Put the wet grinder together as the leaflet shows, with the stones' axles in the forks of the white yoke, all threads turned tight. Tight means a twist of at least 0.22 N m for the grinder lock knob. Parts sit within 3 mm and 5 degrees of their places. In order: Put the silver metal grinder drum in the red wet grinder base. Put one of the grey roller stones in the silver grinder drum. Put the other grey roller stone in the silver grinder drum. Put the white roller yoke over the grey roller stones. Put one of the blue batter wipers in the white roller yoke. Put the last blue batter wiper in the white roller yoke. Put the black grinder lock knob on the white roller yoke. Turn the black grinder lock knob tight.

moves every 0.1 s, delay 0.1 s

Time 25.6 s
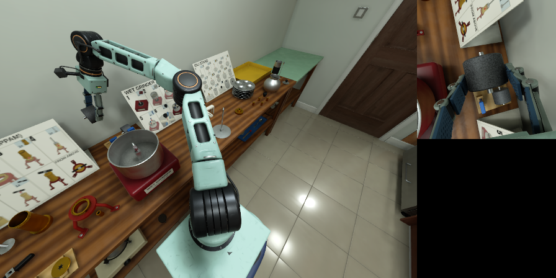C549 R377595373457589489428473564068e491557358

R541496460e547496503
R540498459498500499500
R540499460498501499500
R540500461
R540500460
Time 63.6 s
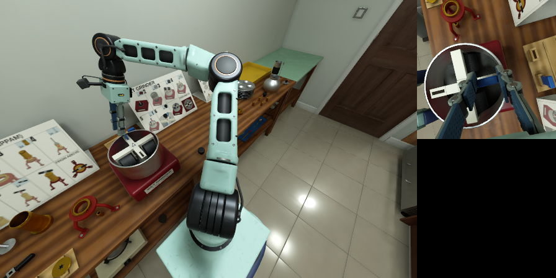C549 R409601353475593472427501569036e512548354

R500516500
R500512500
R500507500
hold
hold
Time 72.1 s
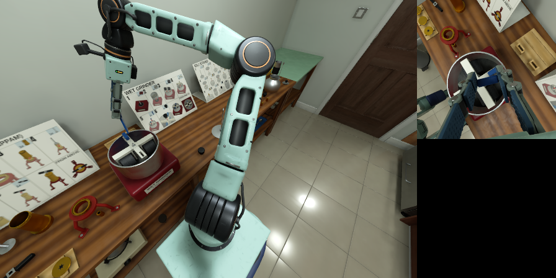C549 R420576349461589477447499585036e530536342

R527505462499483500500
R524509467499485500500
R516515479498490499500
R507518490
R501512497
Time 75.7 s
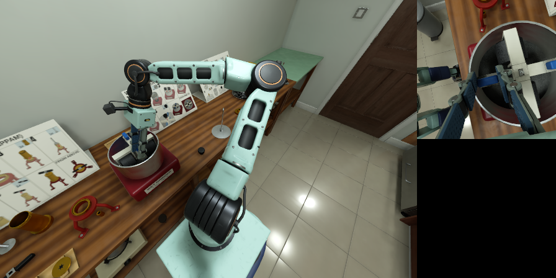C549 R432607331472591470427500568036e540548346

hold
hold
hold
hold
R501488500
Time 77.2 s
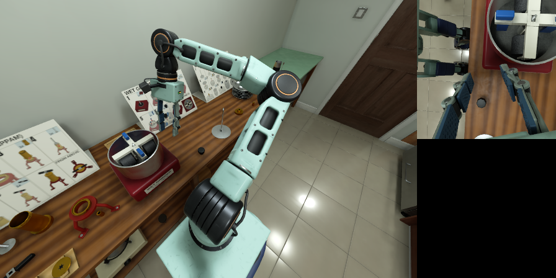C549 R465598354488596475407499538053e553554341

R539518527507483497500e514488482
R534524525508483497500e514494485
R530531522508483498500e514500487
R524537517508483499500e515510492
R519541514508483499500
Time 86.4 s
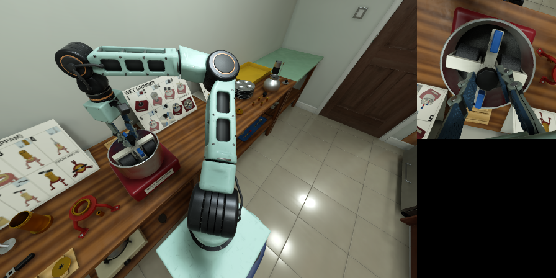C549 R422602342500600500476500403038e508545353

R500502500
R499501499
R498501500
R498501501
R499501501
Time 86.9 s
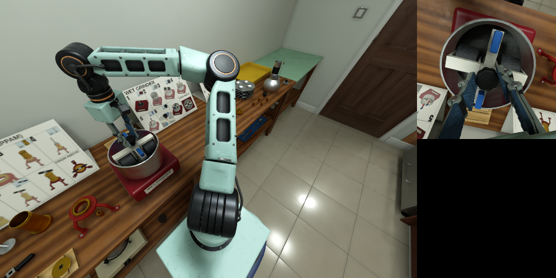C549 R422602342500600500476500403038e508545353

R499502501
hold
R500501501
R500502500500500500500
hold
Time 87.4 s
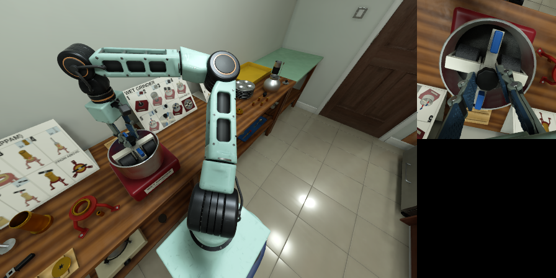C549 R423603342500600500476500403038e509545353

R500501500
R500501500
R500502500
hold
R500501501
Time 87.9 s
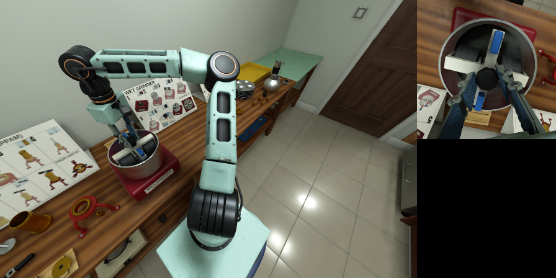C549 R423604342500600500476500403038e509545353

R500501500
R500502500
R499501500500500500500
R500502500
R500503500
hold
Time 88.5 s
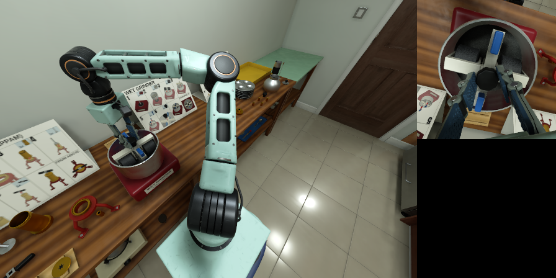C549 R423604342500600500476500403038e509546353

R500502500499500499500
hold
hold
R500502500500500500500
R500500500
hold
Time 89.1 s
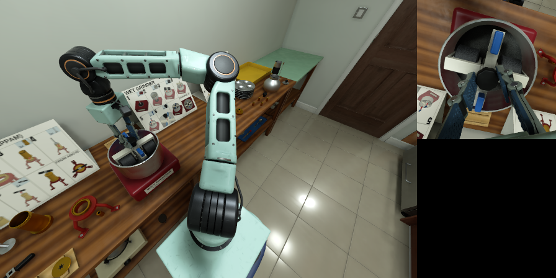C549 R423604342501600499476499403038e508546353

hold
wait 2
R500500500500509500500
R500501500500527500500
R500502500500541500500
R500503501500546499500
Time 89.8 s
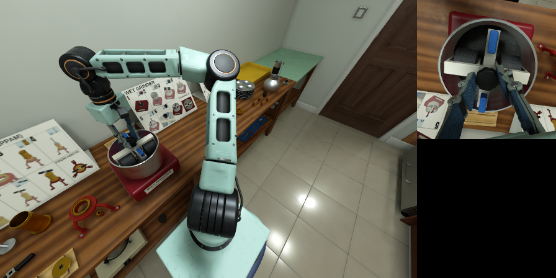C549 R423604342501600499452499412038e509541350

R501504501501547499500
R501503502501546499500
R502503502501547499500
R502503503501547499500
R503503503501547498500
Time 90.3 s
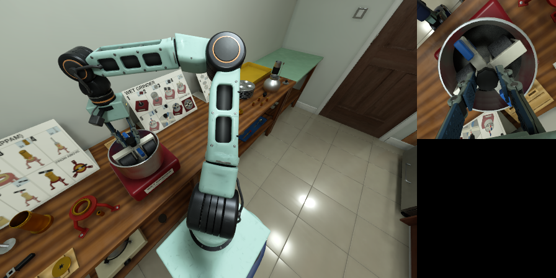C549 R422604342500600498402499479038e510530342

R504503503501548498500
R505503503501547498500
R505502503501548497500
R506502503501547497500
R507503502501547497500
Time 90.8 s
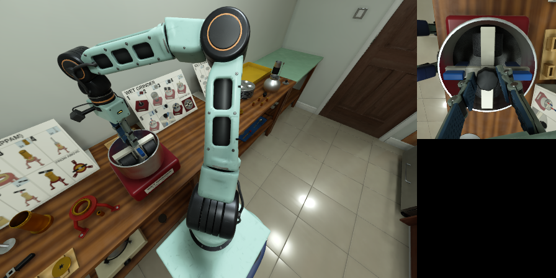C549 R421604342499600499421500562038e508519330

R508503502500547497500
R508503501500548497500
R509503500500547496500
R509503500500548496500
R509502499499548496500
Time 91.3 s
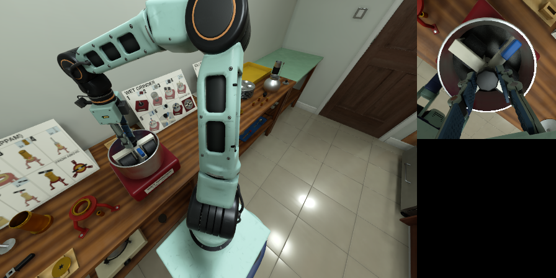C549 R421604342498600500496500600038e504510318

R509502498499547496500
R509502497499547497500
R509502497499548497500
R509503496499547497500
R508503495499547497500
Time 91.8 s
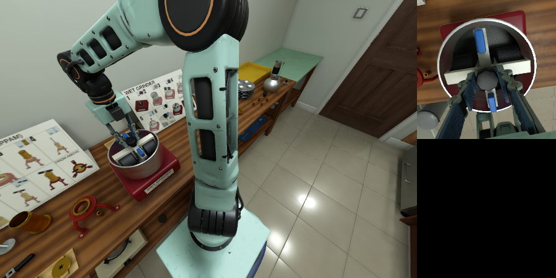C549 R421604343498600500575501567038e498506308

R508503495499547497500
R507502494498547497500
R506503494498546497500
R505502494498546497500
R505502494498547498500
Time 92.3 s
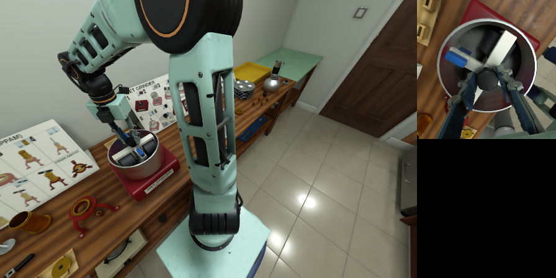C549 R422604343499600501599501486037e495504303

R504503494498547498500
R503502494499547498500
R502502494499541498500
R502502495498523498500
hold
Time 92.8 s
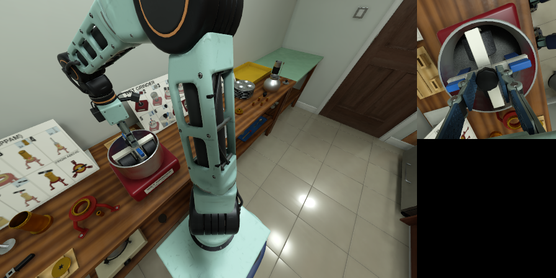C549 R422604343500600501559501419037e495504303

R501502496498501499500
hold
hold
R500500500500500500500
hold
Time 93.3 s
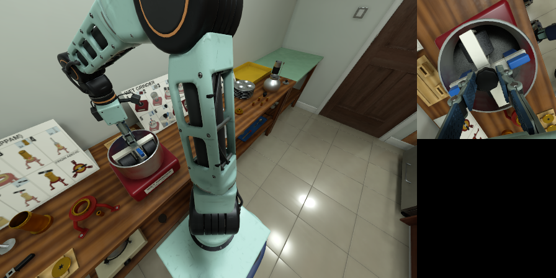C549 R423604343500600501557501418037e495504303

hold
hold
R500501498499499499510
R501502496498494499500e503503510
R501503496498475499500e513509526
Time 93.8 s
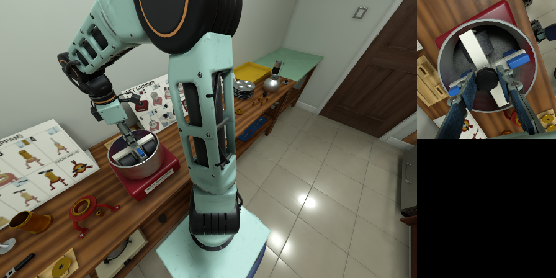C549 R423605342501600500560499420047e496505305

R501502498499456500500e524519546
R500500500499446500500e527527555
R500499500499444501500
R500499499499444501500e513523534
R500500499499443500500
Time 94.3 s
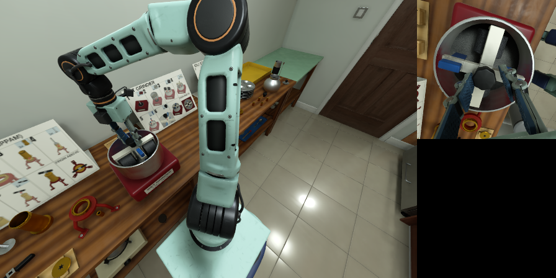C549 R423605342500600499600500501048e507516327

R501500500499444500500
R500500500499444500500
R500500500500444500500e505526527
R499501500499444501500
R500501500499444500500
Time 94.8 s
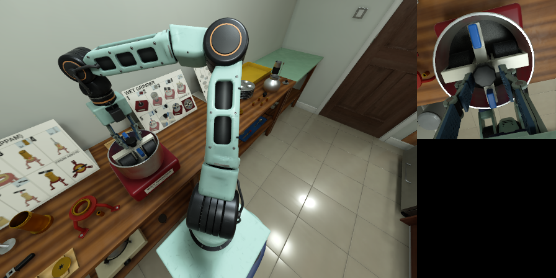C549 R423605342501600499548500587048e510530342

R500500500500445500500e500519516
R499500499500444500500
R500500500499445500500
R500500501499445500500
R500500500499445501500
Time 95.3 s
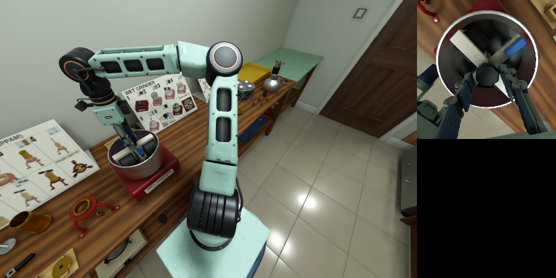C549 R423605342501600499449501586048e509541350

R500500499499444500500e495527516
R500501500500444500500
R500501500500444500500e497511505
R500500499499444500500e499499499
R500499499499444500500e499500500
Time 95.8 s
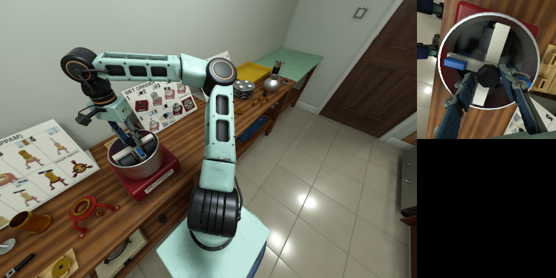C549 R423605342501600499400501500048e508550355

R500500499499444500500e500500500
R500500500500444500500e499502501
R500500500500449500479e500500500
R500500500500468500500
R501500500500492500500e502496498
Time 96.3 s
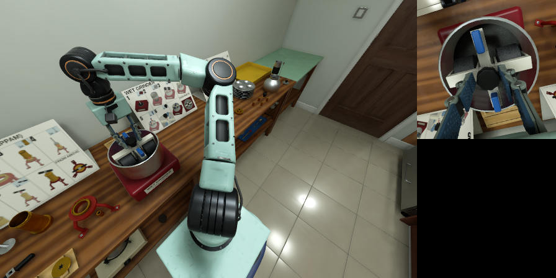C549 R422605342501600499438500421039e507550356

R502500501500522500500
R502500501500545499500
R502500501500555499500
R502500502501554499500
R503500502501543499500
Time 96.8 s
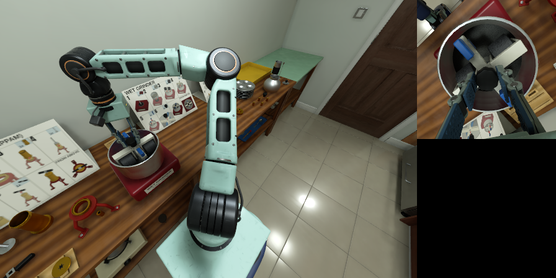C549 R422605342500600499402500481037e509540350

R504500502501529499500
R504500502501522498500
R504500502501520498500
R505500502501520499500
R505500502501522498500
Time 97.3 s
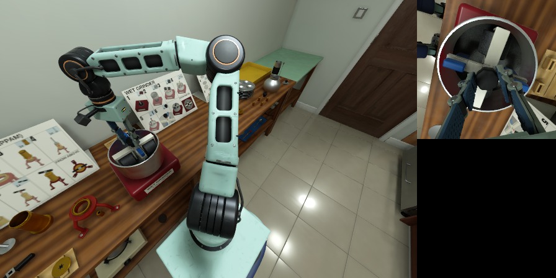C549 R422605342499600499403500523037e510534345

R505500502501535498500e499486489
R505500502501550498500e499479482
R506500502500556498500
R507501501500558497500
R507501501500558497500
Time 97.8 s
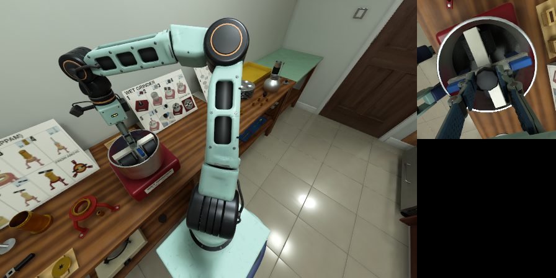C549 R421605342498600499453500588037e510524336

R508501500500557497500
R508501500500558497500
R508501499499558496500
R508501498499557497500e490486480
R508501497499557497500e496494491
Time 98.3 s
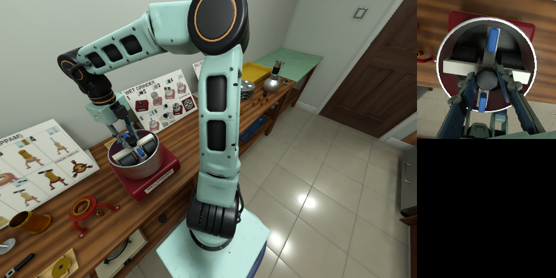C549 R421605343499600500552500585037e505513322

R508501497499558497500e497497495
R507500496499557497500e498499498
R507500496499557498500e500501501
R506500495499557498500e499500500
R505500495499558498500e498499500
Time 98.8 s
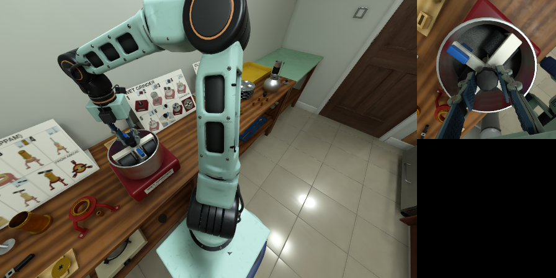C549 R422605343499600501600501497037e505512320

R505500495499557498500e499501501
R504500495499557498500e500502503
R503500495499553498500e498500500
R502500496499533499500e498499500
R502500496498513499500e499501501
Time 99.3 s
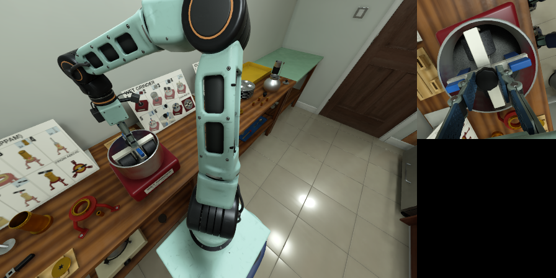C549 R422605343500600501560501420037e504511320

hold
hold
R502500496499508499500
R502500496499516499500
R502500496499519499500
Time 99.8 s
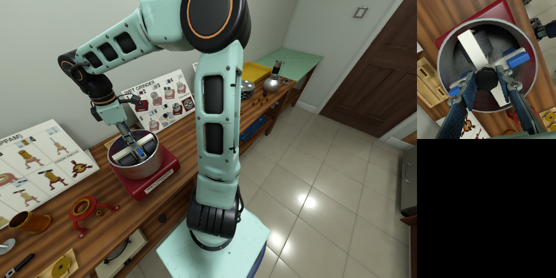C549 R423605343500600500548500412037e504510318

R501500497499518499500
R501500497499512499500
hold
hold
R501500497499508499500
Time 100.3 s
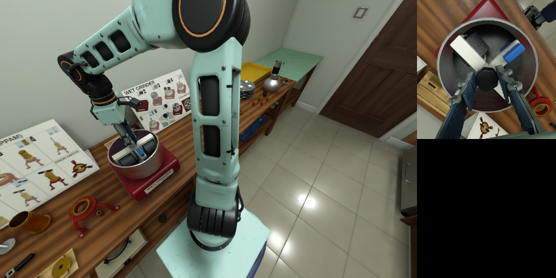C549 R422605343500600500533500406037e502509315

R501500497499515499500
R501500497499517499500
R501500498499516499500
R501500498499511499500
hold
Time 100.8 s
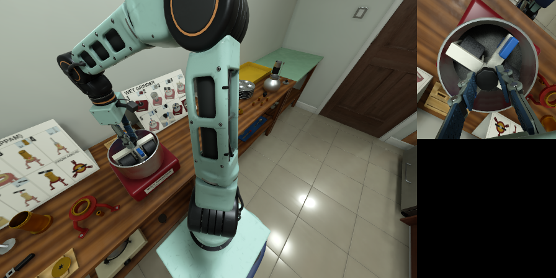C549 R423605343501600500509500400037e500508312

hold
R501500498499507500500e500501502
R501500498499513500500
R501500498499516500500
R501500498499516499500
